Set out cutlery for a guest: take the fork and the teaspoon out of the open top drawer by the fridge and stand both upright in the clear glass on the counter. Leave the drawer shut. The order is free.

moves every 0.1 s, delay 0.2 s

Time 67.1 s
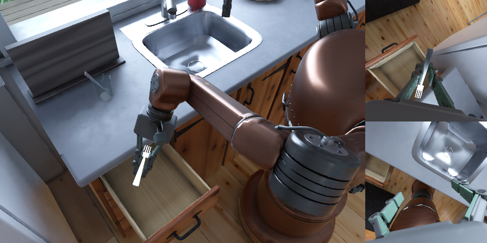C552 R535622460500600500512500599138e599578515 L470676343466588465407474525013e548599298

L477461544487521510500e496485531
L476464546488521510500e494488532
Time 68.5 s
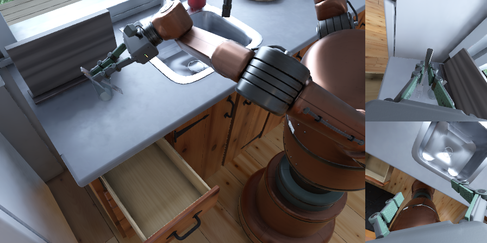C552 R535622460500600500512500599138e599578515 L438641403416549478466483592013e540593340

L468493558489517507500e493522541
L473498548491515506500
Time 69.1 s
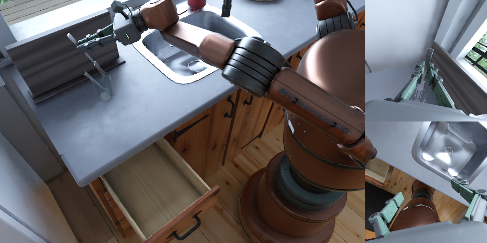C552 R535622460500600500512500599138e599578515 L424638429407537493492499600013e537603360

hold
hold
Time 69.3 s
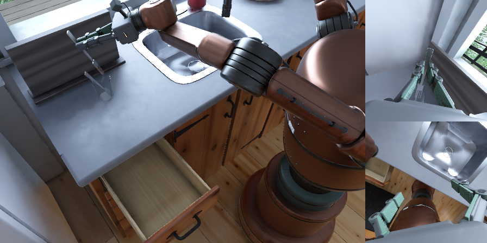C552 R535622460500600500512500599138e599578515 L423638431407536494494500600013e536604362

L500509499
L500518499
L500530498
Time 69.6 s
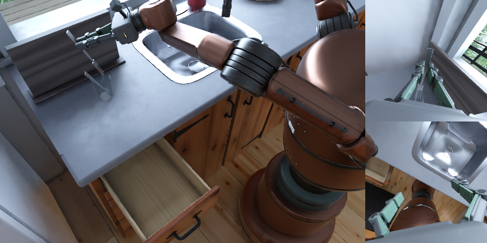C552 R535622460500600500512500599138e599578515 L423638431407536495494500600013e536605362

L501536498500500501500
L502540498e493514498
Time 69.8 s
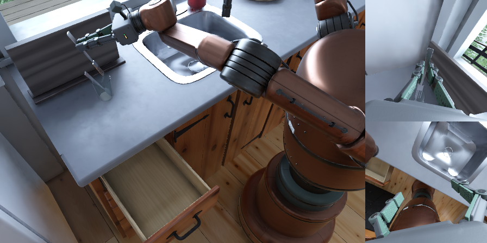C552 R535622460500600500512500599138e599578515 L423640431407536495494500600013e536605362

L502541499e494514499
L502537499
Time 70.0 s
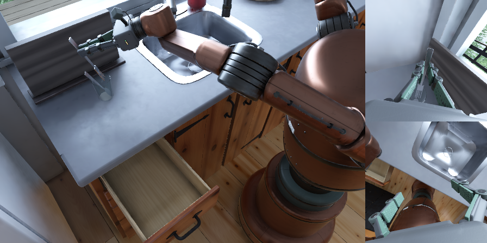C552 R535622460500600500512500599138e599578515 L422646431407536495494500600013e535608361

L502532500
L502525500
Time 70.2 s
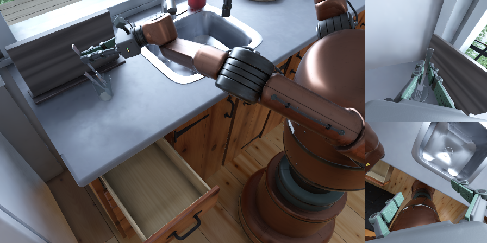C552 R535622460500600500512500599138e599578515 L423652430407535495494500600013e533610361

L502518500
L501511500
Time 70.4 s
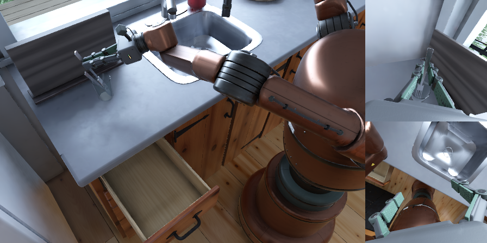C552 R535622460500600500512500599138e599578515 L423658430407535495494500600013e533612361

hold
hold
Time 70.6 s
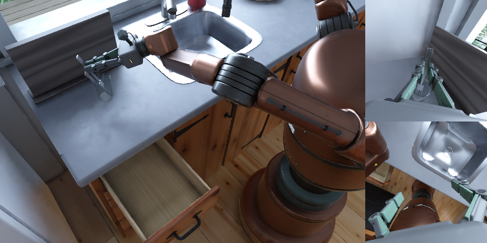C552 R535622460500600500512500599138e599578515 L423662430407535495494500600013e532614362

hold
hold
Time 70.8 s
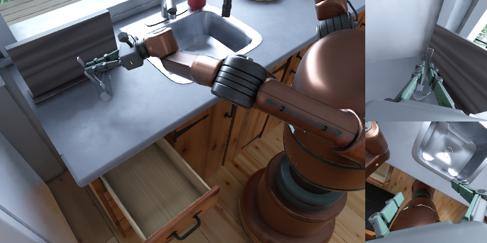C552 R535622460500600500512500599138e599578515 L423663430407535495494500600013e532615362

L500499500500500500519
hold
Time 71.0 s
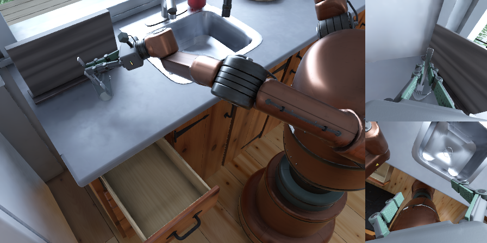C552 R535622460500600500512500599138e599578515 L423663430407536495494500600013e532615362

hold
hold
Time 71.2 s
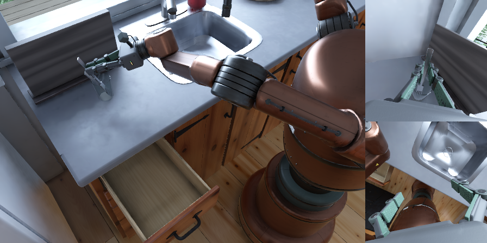C552 R535622460500600500512500599138e599578515 L423663430407536495494500600017e532615362

hold
hold
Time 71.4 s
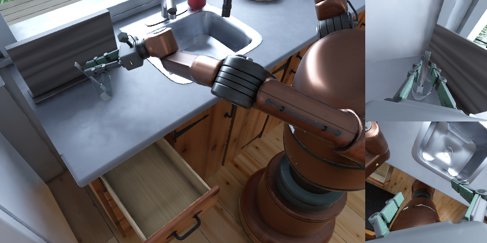C552 R535622460500600500512500599138e599578515 L423663431407536495494500600032e532615362

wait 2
Le503495502
Le505492504
Le508487510
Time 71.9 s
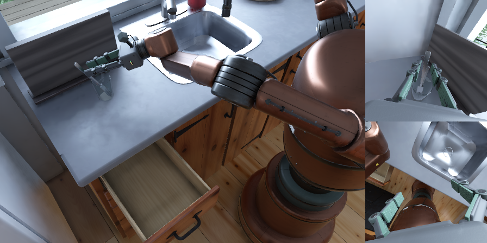C552 R535622460500600500512500599138e599578515 L423663431407536495494500600032e532615362

L503499498e508486507
L510497494e506485496
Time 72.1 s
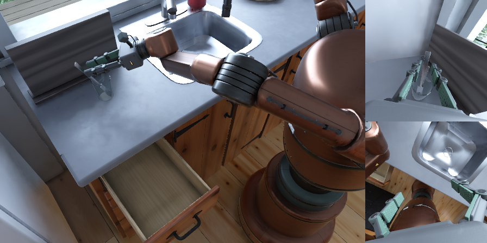C552 R535622460500600500512500599138e599578515 L423663431407536495494500600032e532614362

L519496488e504483484
L528497477500502500500e504476469
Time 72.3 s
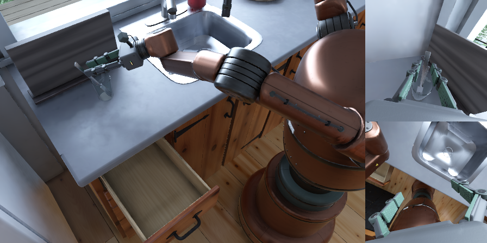C552 R535622460500600500512500599138e599578515 L423663430407535495494500600032e533612364

L535499467500504499500
L542503456499509498500
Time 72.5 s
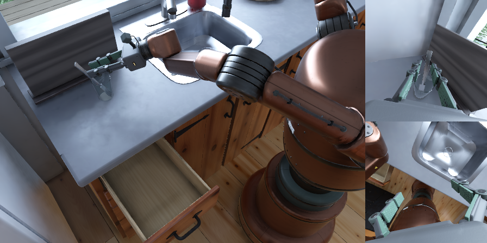C552 R535623460500600500512500599138e599579515 L427663429407535495494500600032e534609362

L545506449499513496500
L546510444498516495500e515476413
